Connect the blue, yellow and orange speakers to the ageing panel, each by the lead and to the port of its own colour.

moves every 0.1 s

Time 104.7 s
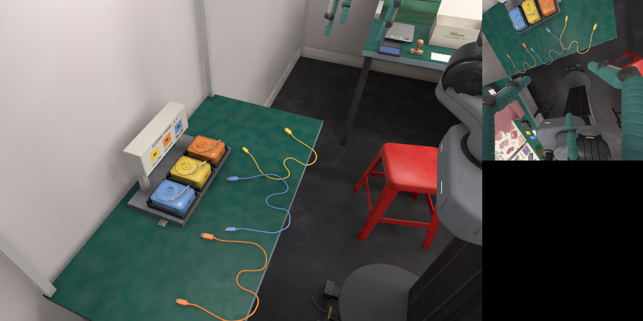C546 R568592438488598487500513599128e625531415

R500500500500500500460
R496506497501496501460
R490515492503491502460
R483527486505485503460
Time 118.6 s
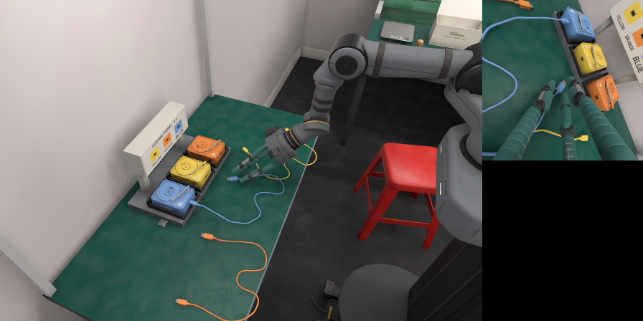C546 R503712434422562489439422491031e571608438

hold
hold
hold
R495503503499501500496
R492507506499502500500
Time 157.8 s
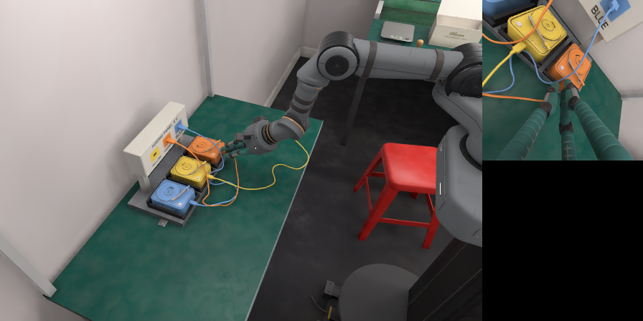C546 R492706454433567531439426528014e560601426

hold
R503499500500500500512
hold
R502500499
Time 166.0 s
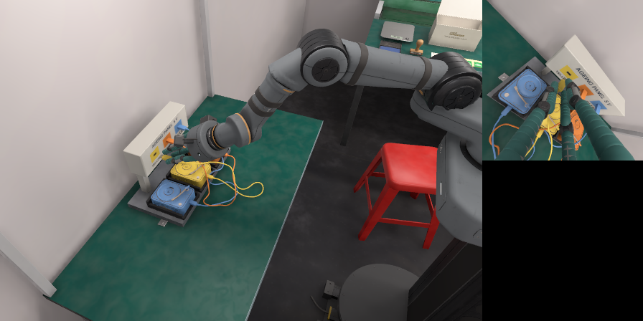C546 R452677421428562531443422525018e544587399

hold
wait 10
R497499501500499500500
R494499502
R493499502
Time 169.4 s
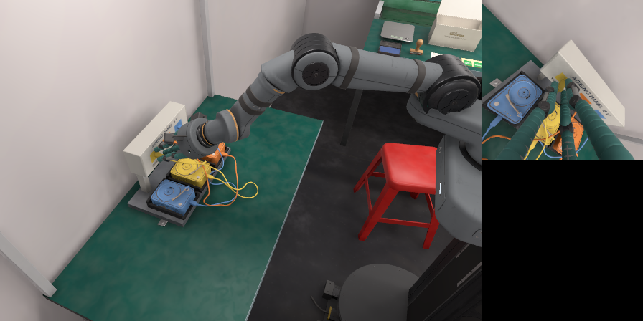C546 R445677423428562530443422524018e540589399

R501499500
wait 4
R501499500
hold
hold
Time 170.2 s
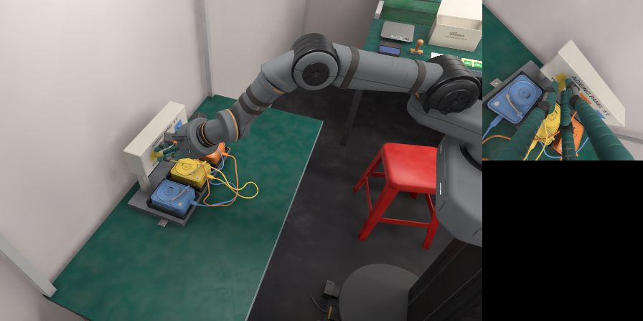C546 R445677423428562530442422524018e540590399

hold
R501499500500500500512
hold
hold
hold
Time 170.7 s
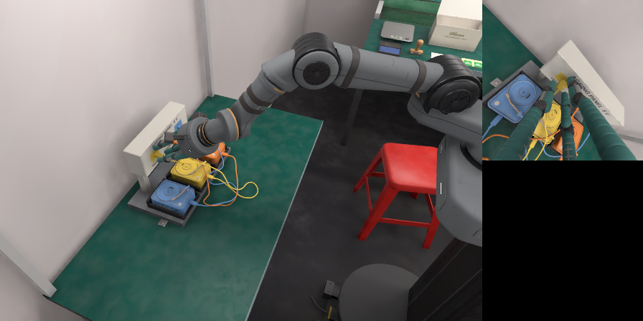C546 R446677424428562530443422524031e540589399

R499501500
hold
hold
R509497496
R520493491
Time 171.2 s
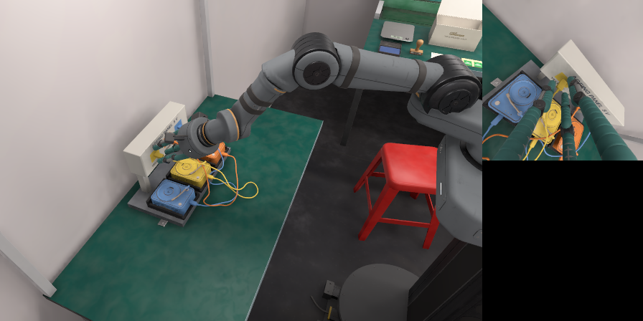C546 R447677423428562530442422524031e541588399

R530487488
R535483486500500500540
R537479484500500500540
R537477484500500499540
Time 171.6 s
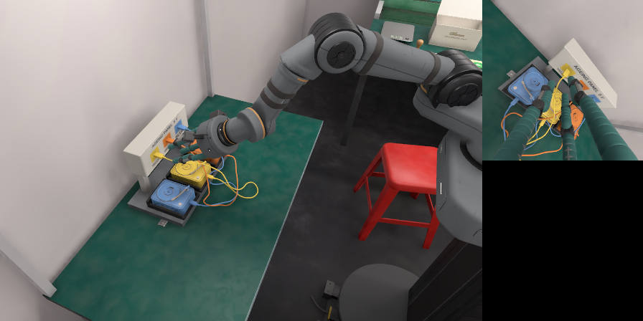C546 R461670417427562530443421524036e550577397

R536474485500501499540
R535473486500501499540
R533473487500500499540
R529475489500501499540
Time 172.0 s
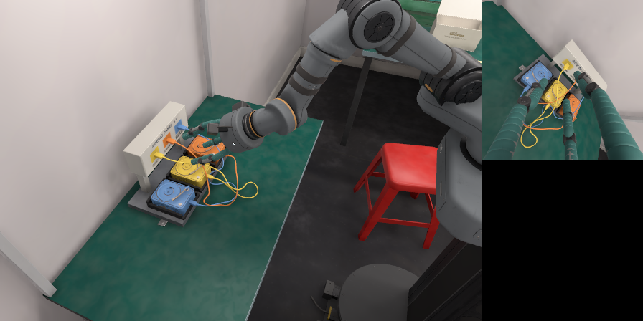C546 R476658410428562530443422524070e561563394

R522481491500501500540
R515488494500500500540
R508494498500500499540
hold
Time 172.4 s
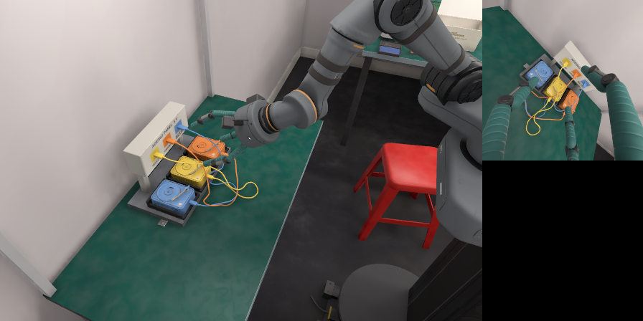C546 R483652408428562530443422524106e567556393

hold
hold
hold
hold
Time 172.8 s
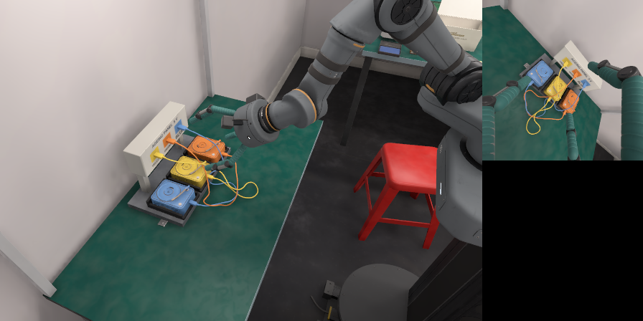C546 R483652408428563530442422524128e567556392

hold
hold
hold
hold
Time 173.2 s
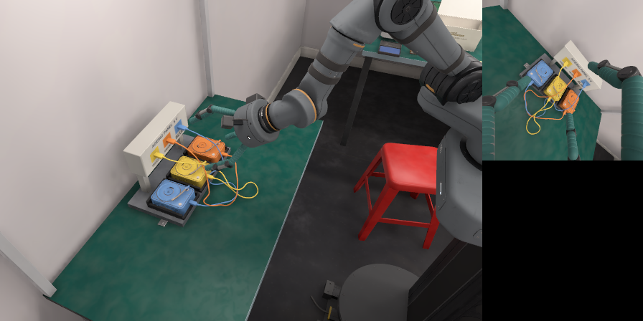C546 R483652408428563530442422524128e567556392

hold
hold
hold
hold
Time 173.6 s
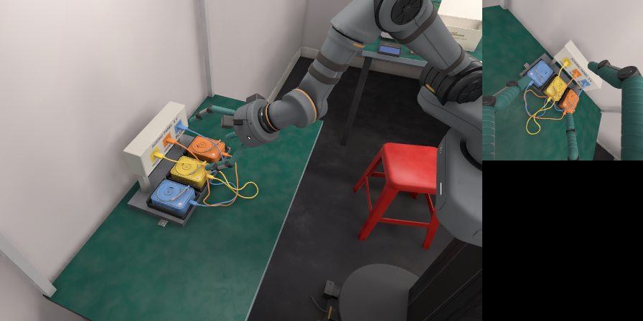C546 R483652408428563530442422524128e567556392

done
